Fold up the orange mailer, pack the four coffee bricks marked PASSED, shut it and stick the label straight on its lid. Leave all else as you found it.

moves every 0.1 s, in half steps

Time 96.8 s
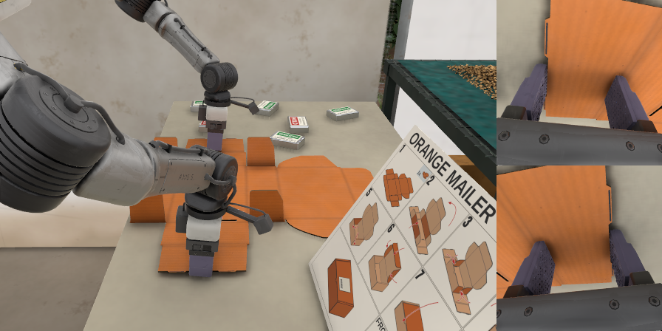C527 R480632417490599506499506400063e451546352 L477633541491599494506494400066e426544586

R497484510520490523500 L497482490479510521500
R497474510528492516500 L497474490472508516500
R499460511533496510500 L499462488466504508500
R499448516536500505500e484478467 L501452484464500502500e483484523
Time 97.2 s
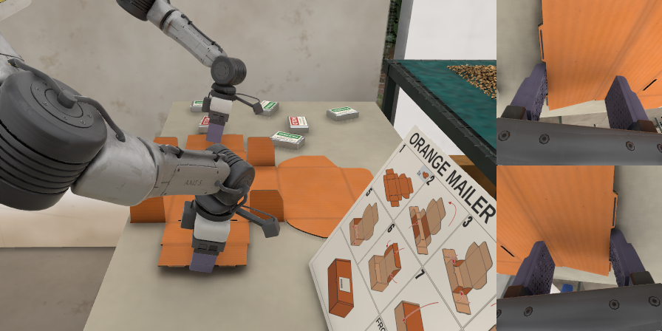C527 R480628418476595521503522403063e450544349 L477627541477595478501478403066e426543586

R499440521535502503500 L499440478464498500500
R499434528533502500500 L501434472467498500500
R499432544525502496500 L501432459475498497500
R497432555515504493500 L502432443485496491500
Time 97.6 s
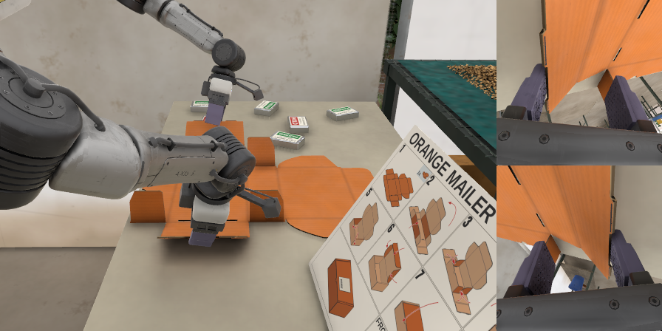C527 R480615423476588540502542409062e447540344 L477615536478588459502458409066e422539591

R499444577498508484500 L501444423502492483500
R499460594482510473500 L504460406519490475500
R499478604470510470500 L503478399530490474500
R499490600468508474500 L503490402534492476500e557504453
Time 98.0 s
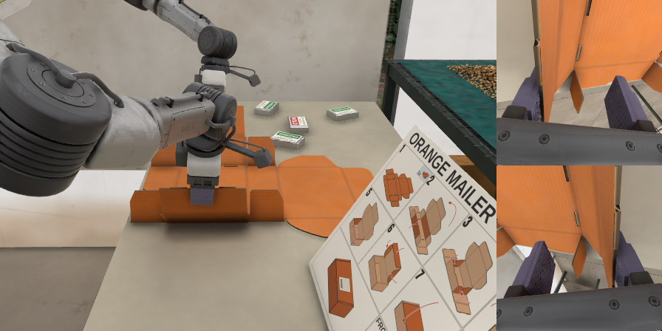C527 R480606440492594532502532405062e454541352 L478606519494594467502468405066e426538590

R498492592475506484500 L502492408525494486500e557510446
R497492578488502494500 L501492423514498495500e546510452
R499492541 L501494462
R500494497 L500494500
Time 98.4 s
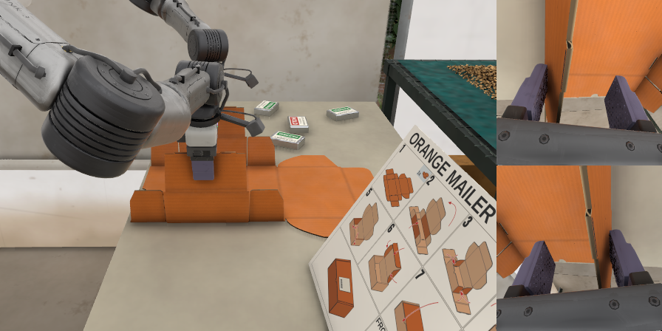C527 R479605455499598521502521402062e462545367 L478605504501598479502479402065e436539580

R501494452500500500500e488480459 L498494547
R500494422e477470434 L497492578
R501492406496500501500 L498492595503500500500
R502488405492500499500 L498488595507500500500
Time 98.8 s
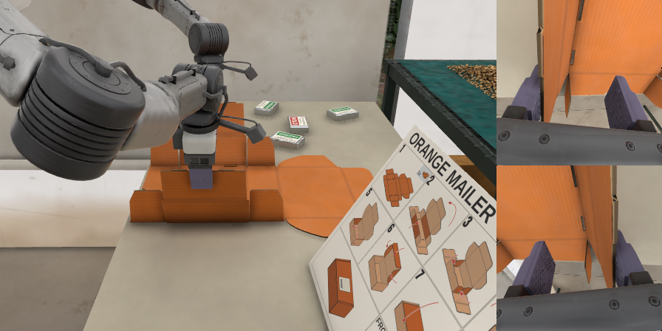C527 R479603442499598520502520402062e458540356 L478603517501598480502480402065e429535589

R503468419484500499500 L499470581516500501500
R502452440480500500500 L499452561520500500500
R504460469486500501500 L502460532516500501500
R501484489
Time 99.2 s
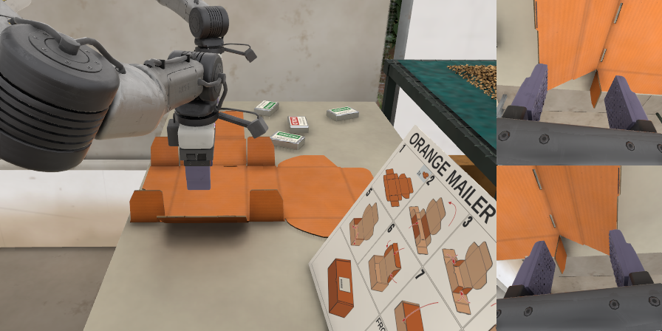C527 R480596429500600509502509400062e456533348 L477596530501600491502491400065e426529594

hold
hold
R500502513499472498532 L518502497502524499525
R501502524498444497500 L532504493502548499500
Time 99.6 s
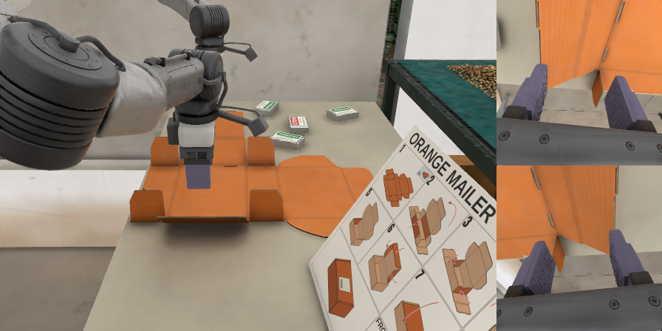C527 R480596429499600508508509401062e457533349 L478596530500600492497492400065e427529594

R500502530498430497500e530492532 L543504490503560498500e538492473
R500502530498430497500 L543506490503560498500e538490473
R499502528498430497500 L541506488502560496500e536492472
R500502530498432497500 L540506489503562498500
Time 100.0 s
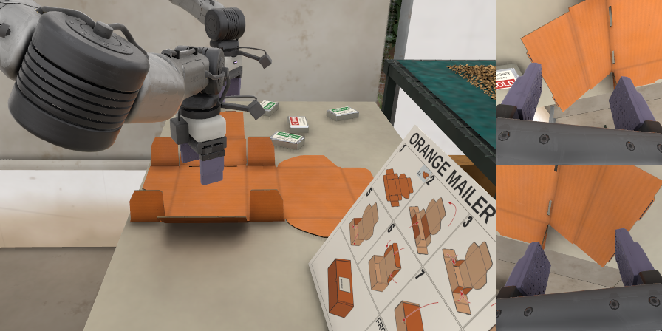C527 R480596435498600506555506417078e462532355 L487597528499600494456494410081e434527588

R500502530498430497500 L541504488503562498500
R500502530496430495500 L543506490503560498500
R499502528495430496500 L543506490502560496500
R499502531496432498500 L540506489502560496500
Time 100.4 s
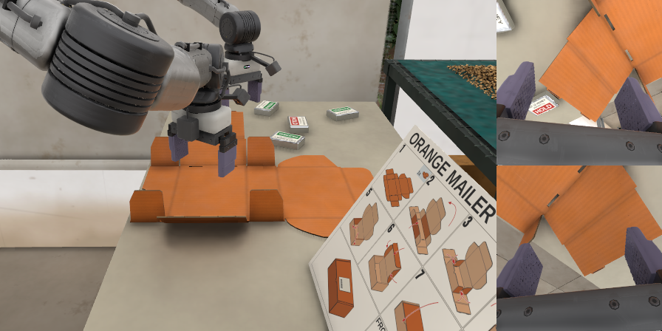C527 R480597441499600502588502453094e467531362 L495598525498600496422496437090e441527582

R500508536498432497500 L541504488503562498500
R501514544498434497500e526496550 L541506488503562498500
R500534568499448498500e529512576 L542510485503562498500
R500554591499466498500e525530597 L538518481502558496500
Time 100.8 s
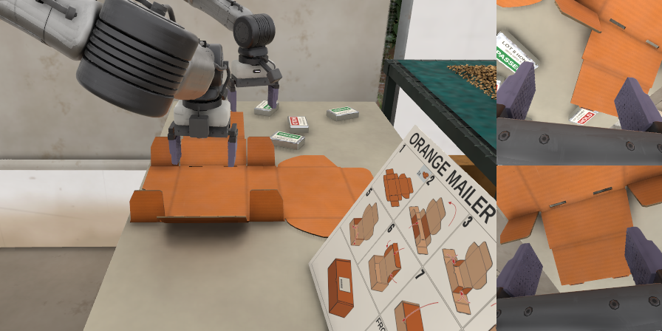C527 R480600451500600500600500495094e473531373 L504600523499600499403498476090e447527575

R497568601 L524540466502542496500
R495572592500496500500 L507562454502524499500e521528449
R495580572 L497576454502512499500
R498584552 L498578464
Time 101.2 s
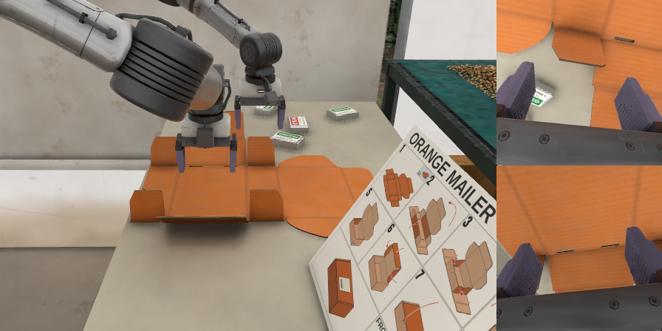C527 R479615470499600500600501503094e473541393 L507611515500600500400500498090e451532565

R500586536 L498578481
R500582523 L500574490
R500554510 L502548496
R500520503
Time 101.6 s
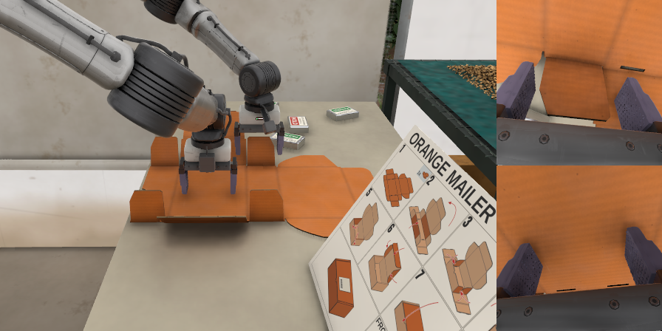C527 R479631475499600500600501502094e469549402 L507625512500600500400500498090e451540557

hold
hold
hold
hold
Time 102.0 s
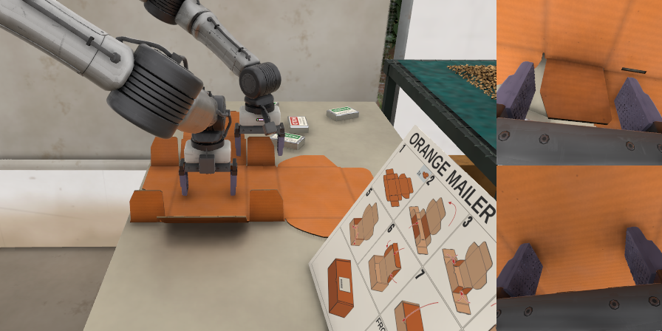C527 R479631475500600500600500502094e469550402 L507625512500600500400500498090e451540557

hold
hold
R502500499
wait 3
R501512502 L497500500
R504526502 L494502499
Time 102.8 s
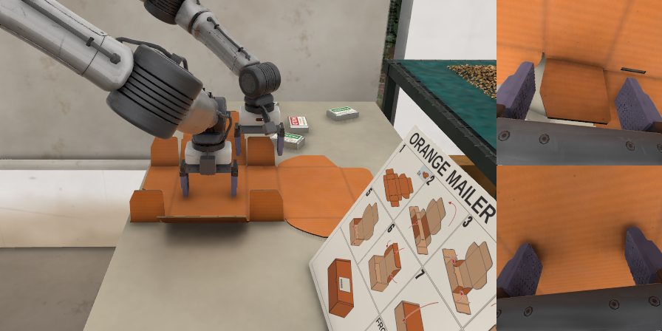C527 R479632475500600500600500502094e469550402 L507625512501600500400501498090e451540558

R501532502 L490502500
R498526501 L488500501
R498528501 L487490503
L485482504
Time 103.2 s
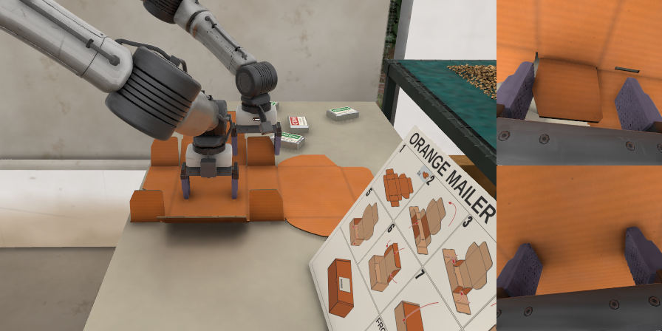C527 R480633475500600500600500502094e468551403 L505624512501600500400501498091e450540559

L480474503
L471472502500500503500e498480527
Re496506508 L461472502
L453472501
